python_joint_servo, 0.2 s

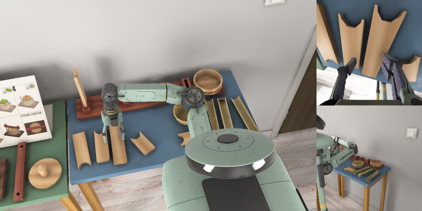R joints 9 107 -83 90 -55 92 72, 576 356 57, -30 11 -95, 19 -97 -17, 68. Torso joints 618. Base. Camera -281 249 1341, 61 -8 -79, -19 -98 -5
arm.servo_j([0.162, 1.870, -1.455, 1.571, -0.956, 1.604, 1.253])
arm.gripper.move(0.068)
torso.move(0.618)
base.move(0.000, 0.000, 0.000)

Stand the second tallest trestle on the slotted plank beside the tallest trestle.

arm.servo_j([0.139, 1.873, -1.446, 1.578, -1.019, 1.674, 1.417])
